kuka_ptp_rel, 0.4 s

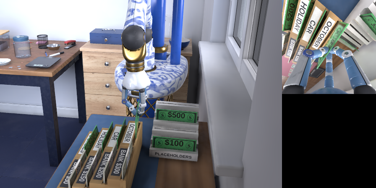R joints -18 35 -5 92 9 53 -94, 548 137 181, 0 7 -100, -22 97 7, 0, tips 0 -10 146, 5 3 146, -5 4 146. Torso joints 528. Base. Camera 1454 405 650, -88 -25 -39, -28 96 1

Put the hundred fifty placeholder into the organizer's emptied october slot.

PTP_REL {A1 -0.10, A2 1.36, A3 -0.56, A4 0.12, A5 0.65, A6 -1.56, A7 2.63}
GRIP(23.2)
